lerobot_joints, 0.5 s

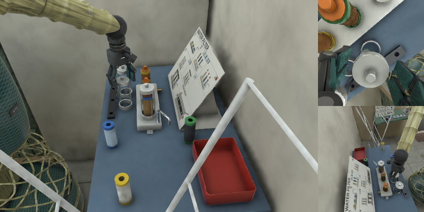R joints 142 2 50 102 -35 -58 109, 617 157 144, 0 1 -100, -71 -70 0, 76. Torso joints 440. Camera 870 -714 721, -9 77 -63, 100 9 -3
{"j1.pos": 141.9, "j2.pos": 2.3, "j3.pos": 50.4, "j4.pos": 102.2, "j5.pos": -35.2, "j6.pos": -57.9, "j7.pos": 108.8, "grip.pos": 68, "t1.pos": 439.6}

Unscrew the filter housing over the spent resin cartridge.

{"j1.pos": 146.5, "j2.pos": 0.6, "j3.pos": 48.0, "j4.pos": 100.5, "j5.pos": -28.6, "j6.pos": -59.5, "j7.pos": 123.6, "grip.pos": 68, "t1.pos": 440.6}
